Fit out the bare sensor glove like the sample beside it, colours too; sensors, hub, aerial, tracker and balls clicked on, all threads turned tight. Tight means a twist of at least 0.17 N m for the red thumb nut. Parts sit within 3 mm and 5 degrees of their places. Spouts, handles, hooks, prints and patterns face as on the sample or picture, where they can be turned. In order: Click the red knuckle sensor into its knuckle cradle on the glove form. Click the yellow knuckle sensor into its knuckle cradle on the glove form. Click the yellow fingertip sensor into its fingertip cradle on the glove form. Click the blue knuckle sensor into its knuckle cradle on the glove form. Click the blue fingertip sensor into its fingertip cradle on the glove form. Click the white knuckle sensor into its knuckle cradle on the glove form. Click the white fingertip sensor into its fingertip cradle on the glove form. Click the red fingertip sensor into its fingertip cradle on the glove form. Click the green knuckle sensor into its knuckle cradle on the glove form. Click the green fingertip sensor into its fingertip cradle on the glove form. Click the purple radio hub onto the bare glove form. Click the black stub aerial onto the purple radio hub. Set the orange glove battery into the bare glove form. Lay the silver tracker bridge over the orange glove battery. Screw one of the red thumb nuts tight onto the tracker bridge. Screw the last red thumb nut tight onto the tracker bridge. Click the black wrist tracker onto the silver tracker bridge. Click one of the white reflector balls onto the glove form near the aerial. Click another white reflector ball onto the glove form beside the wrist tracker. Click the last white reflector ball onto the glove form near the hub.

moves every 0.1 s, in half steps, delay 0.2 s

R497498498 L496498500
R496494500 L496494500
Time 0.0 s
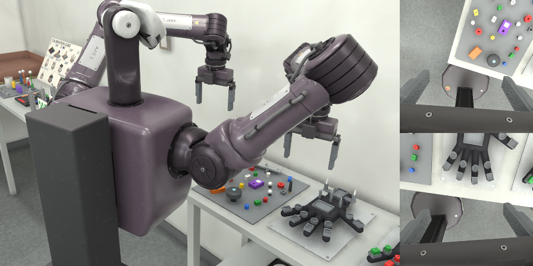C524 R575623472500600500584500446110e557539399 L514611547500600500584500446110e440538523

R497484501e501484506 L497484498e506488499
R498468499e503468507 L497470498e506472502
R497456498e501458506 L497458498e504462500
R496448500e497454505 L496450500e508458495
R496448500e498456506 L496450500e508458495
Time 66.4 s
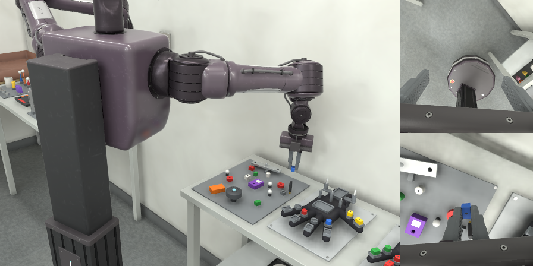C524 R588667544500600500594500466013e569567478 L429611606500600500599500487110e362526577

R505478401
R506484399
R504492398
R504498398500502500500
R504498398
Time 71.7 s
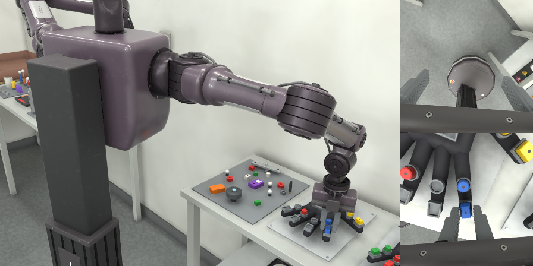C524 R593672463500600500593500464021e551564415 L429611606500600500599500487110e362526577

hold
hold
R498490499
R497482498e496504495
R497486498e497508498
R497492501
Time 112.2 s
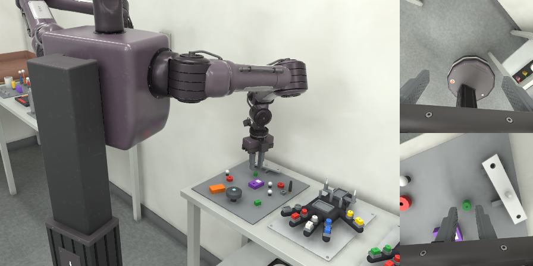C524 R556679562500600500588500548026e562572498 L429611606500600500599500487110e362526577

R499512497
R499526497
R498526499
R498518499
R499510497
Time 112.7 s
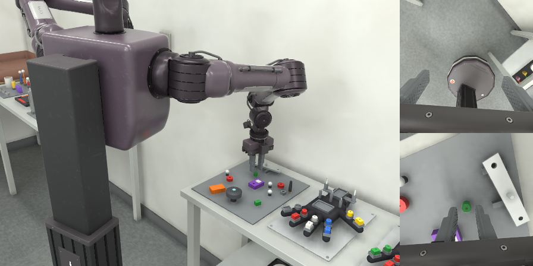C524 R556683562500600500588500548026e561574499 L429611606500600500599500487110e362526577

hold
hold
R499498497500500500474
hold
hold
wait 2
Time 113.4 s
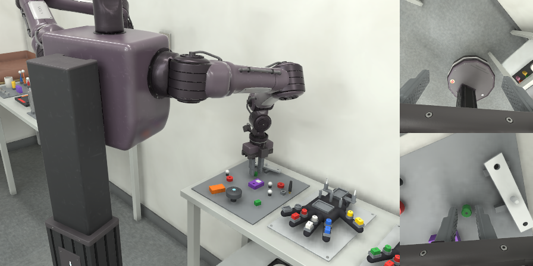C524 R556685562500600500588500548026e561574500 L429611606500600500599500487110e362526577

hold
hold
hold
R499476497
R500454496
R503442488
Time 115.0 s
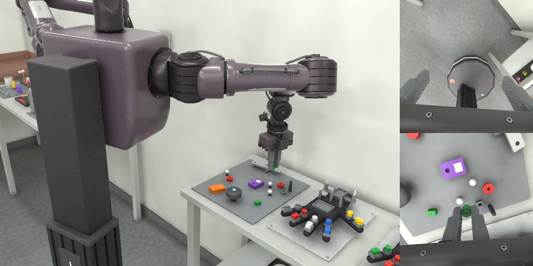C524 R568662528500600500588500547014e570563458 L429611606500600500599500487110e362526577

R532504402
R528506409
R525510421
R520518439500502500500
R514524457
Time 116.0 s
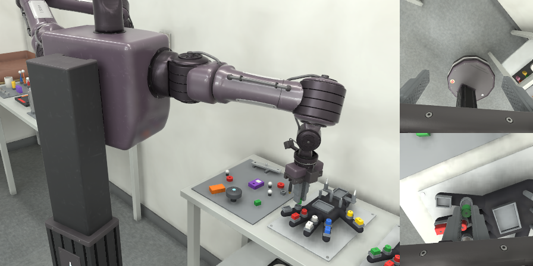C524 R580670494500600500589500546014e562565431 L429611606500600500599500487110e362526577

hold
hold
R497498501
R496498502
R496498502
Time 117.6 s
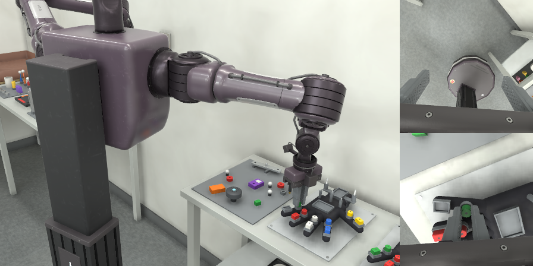C524 R580672494500600500589500546014e563565433 L429611606500600500599500487110e362526577

R498502499500500500510
R498504499500500500506
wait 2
R498502499
hold
R497490498
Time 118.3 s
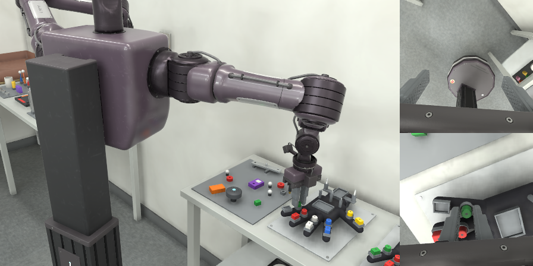C524 R580673495500600500589500546020e563565433 L429611606500600500599500487110e362526577

R497480498
R496480500
R497488501
hold
R500498500
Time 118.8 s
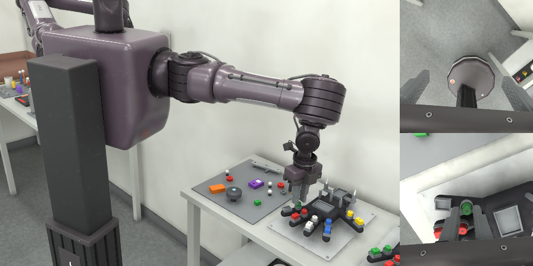C524 R579670494500600500589500546020e562565432 L429611606500600500599500487110e362526577

R498498499500500500481
hold
hold
hold
hold
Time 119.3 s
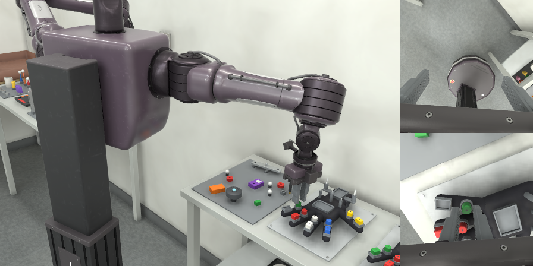C524 R580670495500600500589500546014e562565432 L429611606500600500599500487110e362526577

hold
R497500501
R497506501
R498512499
R499522497
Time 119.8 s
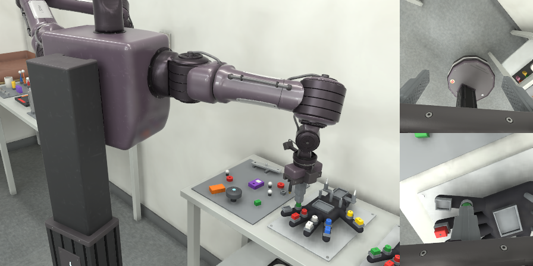C524 R579670495500600500589500546000e562565432 L429611606500600500599500487110e362526577

R499532497
R499536497
R499534497
R499518497
R499504497
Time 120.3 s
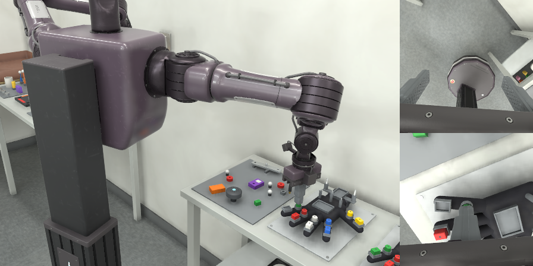C524 R579671495501600500589499546000e563565433 L428611606501600500599499487110e363526577

R499502497
hold
hold
hold
R496482502
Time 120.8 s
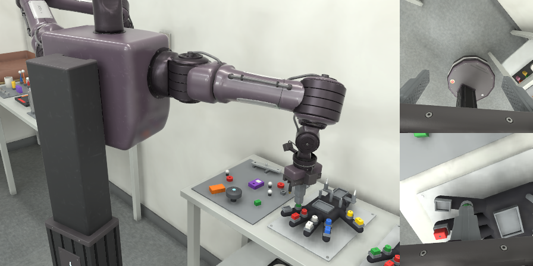C524 R579671495500600500589500546000e563565433 L429611606500600500599500487110e362526577

R490466505
R472468518
R452476531
R438484541
R432494547500500500531
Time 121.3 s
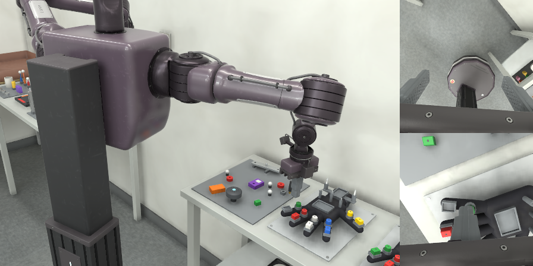C524 R574665499500600500589500546000e563565432 L429611606500600500599500487110e362526577

R427504551e525496557
R424512551e525492568 Le506496502
R437526543
R452540531
R470546517
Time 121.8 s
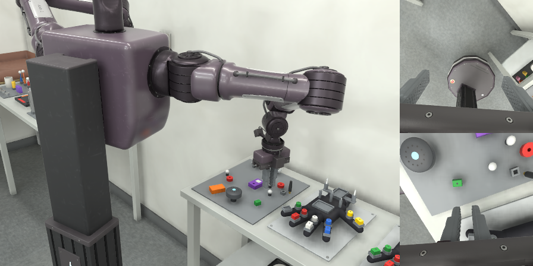C524 R555668512500600500589500546031e568564447 L429611606500600500599500487110e363525577

R486544507
R494536501
R498526499
R501512498
hold
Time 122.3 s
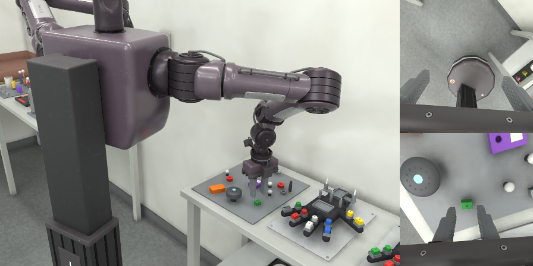C524 R551679515500600500589500546031e569567456 L429611606500600500599500487110e362525577

R498498499
hold
R498500499
R498512499
R499524497
R499524497
R498518499
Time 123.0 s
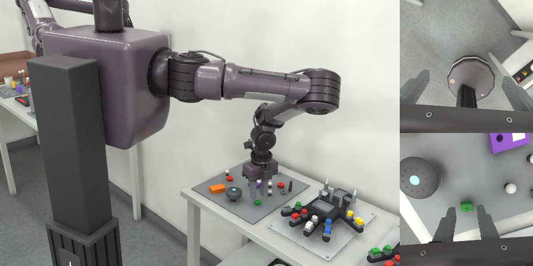C524 R551681515500600500589500546031e569569457 L429611606500600500599500487110e362525577

R498510499e502500511
Re501496513
hold
R499498497500500500469
hold
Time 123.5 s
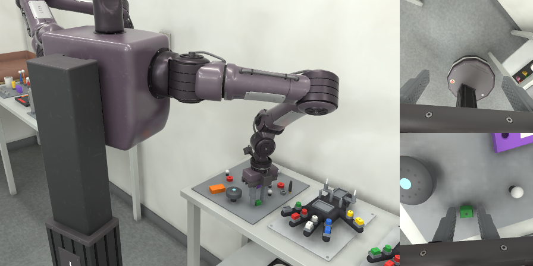C524 R551684515500600500589500546031e570569459 L429611606500600500599500487110e362526577

hold
hold
hold
hold
hold
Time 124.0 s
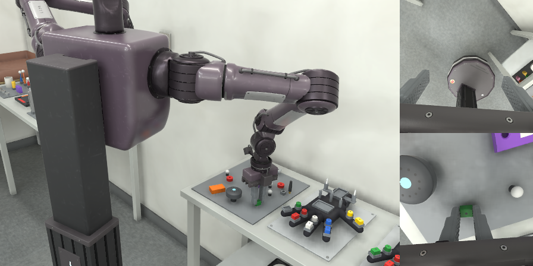C524 R551684514500600500589500546018e570569458 L429611606500600500599500487110e362526577

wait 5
R499480497
R499460497500502500500
R500444496500506500500
R506436487500508500500
R518434476500510500500
R529438462500510500500
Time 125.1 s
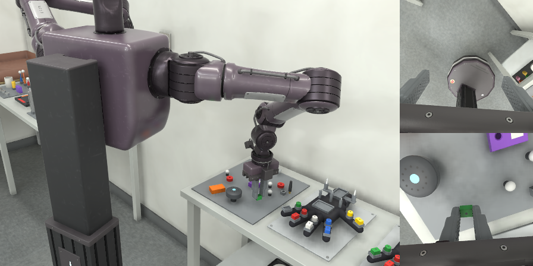C524 R552675514500600500590500544018e569566451 L429611606500600500599500487110e362526577

R542456446500510500500
R552478434500512500500
R552494434500512500500
R547504442498510499500
R535514456498508499500
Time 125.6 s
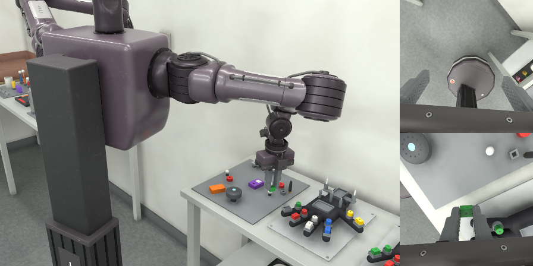C524 R563663500499600501594500534018e562565430 L429611606500600500599500487110e362526577

R524522470
R511526483501502498500
R502522494501502498500
R497512498
hold
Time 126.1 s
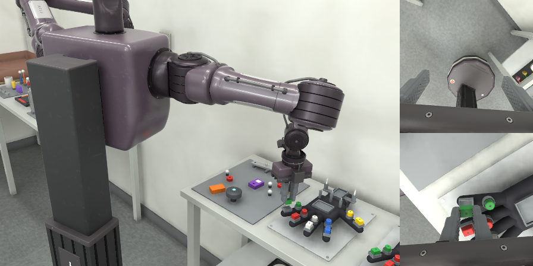C524 R570669492500600500596500529018e559566427 L429611606500600500599500487110e363526577

R497498501
hold
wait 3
R499498502
hold
hold
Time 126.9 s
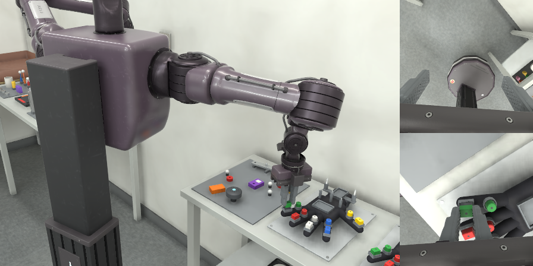C524 R570670492500600500596500529018e560566427 L429611606500600500599500487110e362526577

hold
R497504498
R497510498
R498512499
R498514499
R498520499
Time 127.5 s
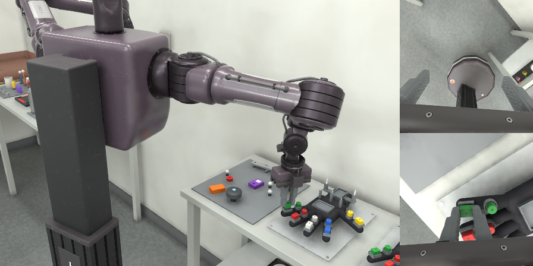C524 R570672492500600500596500529018e560566428 L429611606500600500599500487110e362526577

R498530499
R497532498
hold
R498514496
R498498496
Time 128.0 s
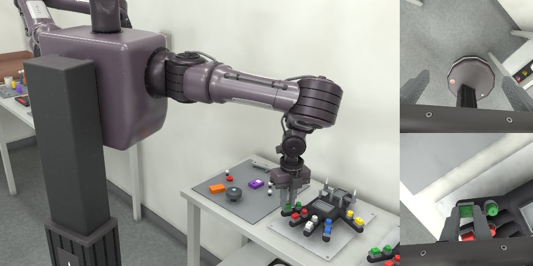C524 R570673492502600500596498529019e561565429 L428611606500600500599499487110e363526577

R497492498
hold
hold
hold
R498492499498500499510
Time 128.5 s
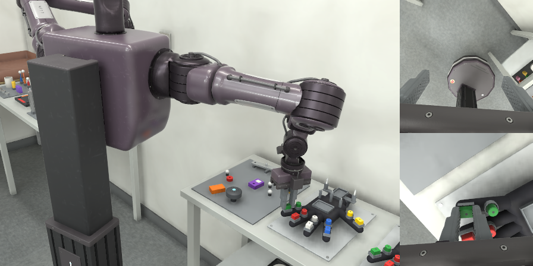C524 R570673492500600501596500529018e560566428 L430611606500600500599500487110e362526577

R498492499498500499508
hold
hold
hold
hold
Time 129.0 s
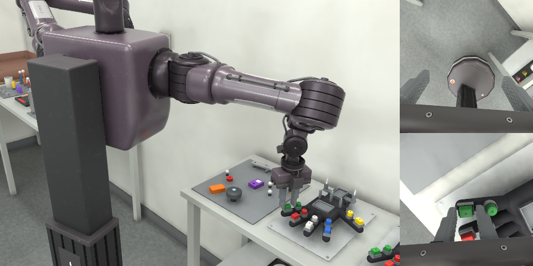C524 R570672492500600500596500529028e560565428 L429611606500600500599500487110e362526577

hold
hold
hold
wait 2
R495480504500498500500
R494462513500496500500
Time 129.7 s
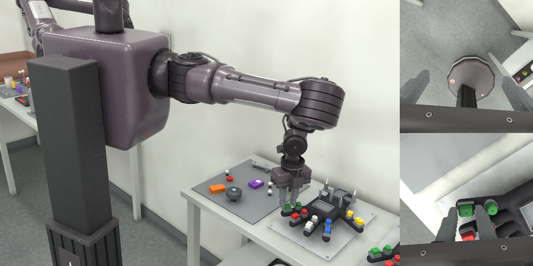C524 R570672492500600500596500529026e560566428 L429611606500600500599500487110e362526577

R487462535500492500500
R479474558500488500500
R475484579500486500500
R472490591500484500534
R469494596500482500500
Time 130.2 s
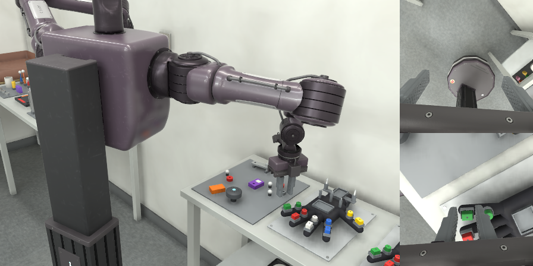C524 R567665502500600500593500535026e565565437 L429611606500600500599500487110e363526577

R467498600500482500500e526494614
R466506602500482500500e517494618
R468512601500480500500e506500616
R471524589500482500500
R477534573502486501500
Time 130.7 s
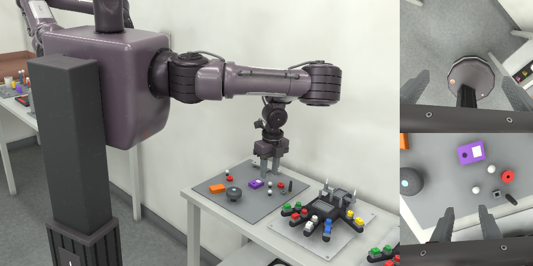C524 R559665530500600500586500551051e570564467 L429611606500600500599500487110e362526577

R485544545503488499500
R492546523501490498500
R496538507500494500500
R498528499
R501514498
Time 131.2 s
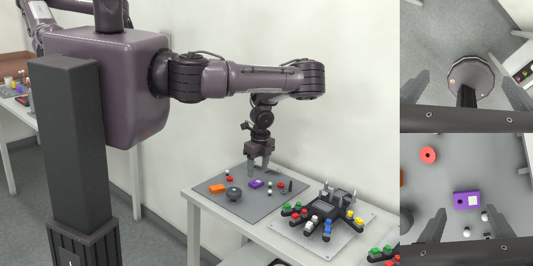C524 R554676545500600499579500561060e568570482 L429611606500600500599500487110e362526577

R499504497
hold
R499498497
hold
hold
R499498497
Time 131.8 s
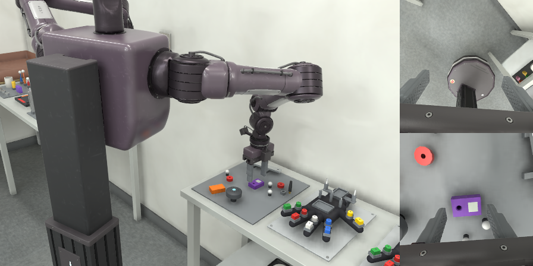C524 R554679544500600500579500562060e568571482 L429611606500600500599500487110e362526577

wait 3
R499512497
R499524497
R499526497
R499518497
R500508500
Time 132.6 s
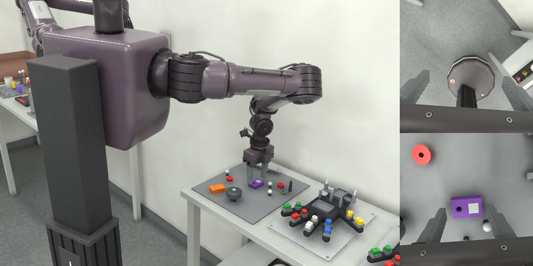C524 R554682544500600500579500562060e567573483 L429611606500600500599500487110e362526577

hold
hold
R497498498500500500460
R499500497500500500460
R499500497501500498460
hold
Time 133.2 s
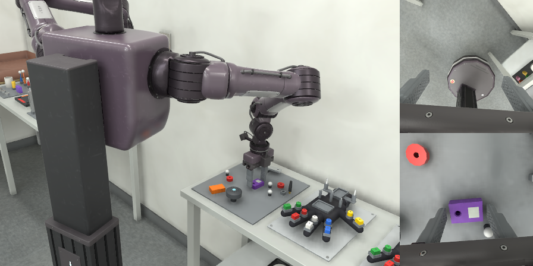C524 R554684544500600500579500562060e567573484 L429611606500600500599500487110e362526577

R498498499500500500460
R498498499500500500490
R498498499500500500490
R501498498500500500490
hold
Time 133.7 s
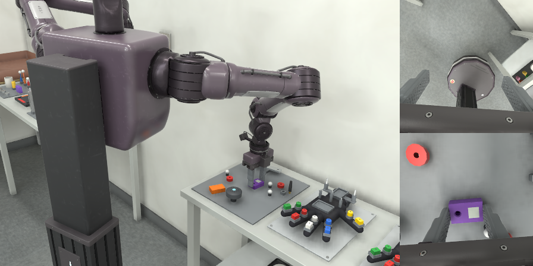C524 R554684544500600500579500562048e567573484 L429611606500600500599500487110e362526577

hold
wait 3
R499478497500494500500e502482501
R499458497500488500500
R503448492500478500500
R509446487500470500500
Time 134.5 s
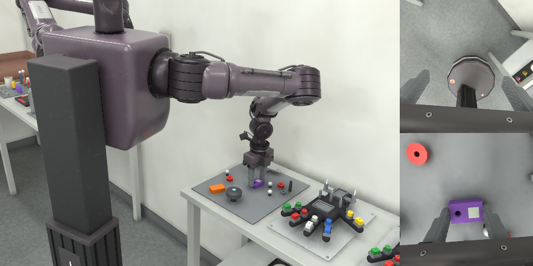C524 R555681544500600500577500564048e568570483 L429611606500600500599500487110e362526577

R516448479500466500500
R523454472500464500500
R526462467500464500500
R531468463500464500500
R535474461500466500500
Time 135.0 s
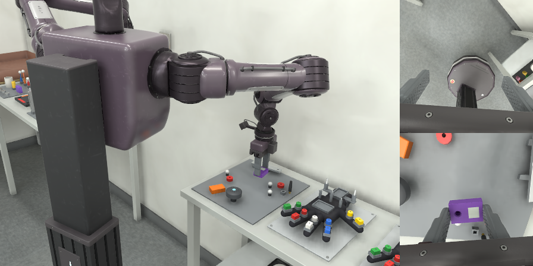C524 R559668539500600500554500584048e570563473 L429611606500600500599500487110e362526577

R534480458500466500500
R537486457500464500500
R538490456498464499500
R538492456498466499500e497492467
R537494457500466500500e496492469
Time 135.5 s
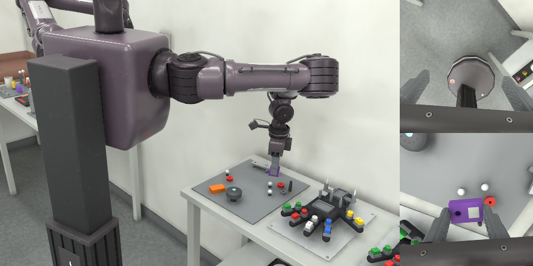C524 R569662528500600500523500597048e570561460 L429611606500600500599500487110e362526577

R537496457500464500500
R536498454500464500500
R536498454501466498500
R537500457501466498500
R537500457498464499500
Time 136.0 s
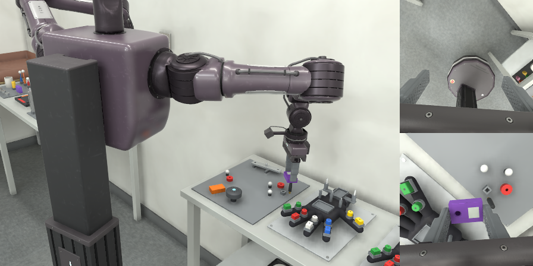C524 R580662516500600500489500599048e568561449 L429611606500600500599500487110e362526577

R537500457498464499500
R537502457500464500500
R535504456500464500500
R535504456501466498500
R537508457501466498500
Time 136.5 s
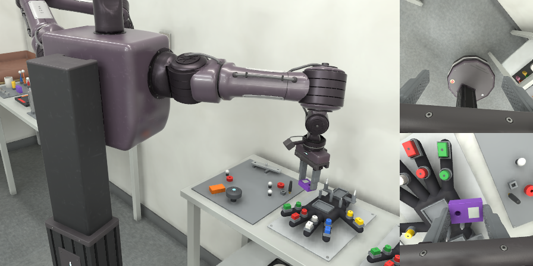C524 R591662505500600500456500590048e566563441 L429611606500600500599500487110e362526577

R531516463500466500500
R523522472498470499500
R513524484498482499500
R502522494
R496512500
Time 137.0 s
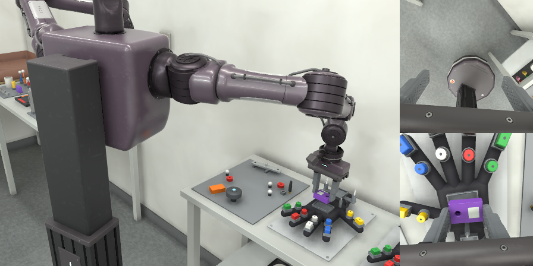C524 R600667495500600500432500573048e565564439 L429611606500600500599500487110e362526577

hold
hold
hold
hold
hold
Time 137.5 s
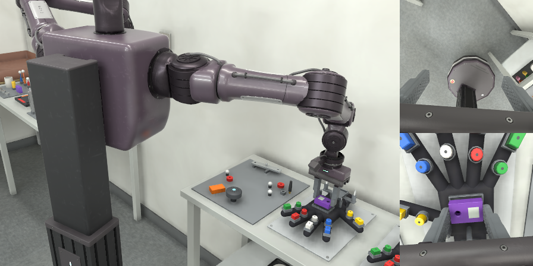C524 R600670495500600500431500572048e566564440 L429611606500600500599500487110e362526577

hold
R497496501
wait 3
R496504500
R497508498
R498510499
R498510499
R497506498
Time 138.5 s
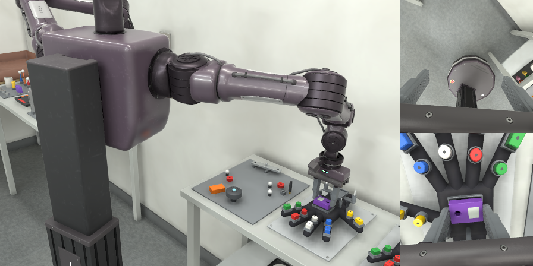C524 R599671495500600500431500572048e566564441 L429611606500600500599500487110e362526577

R498502499
hold
hold
hold
R498504499500500500510
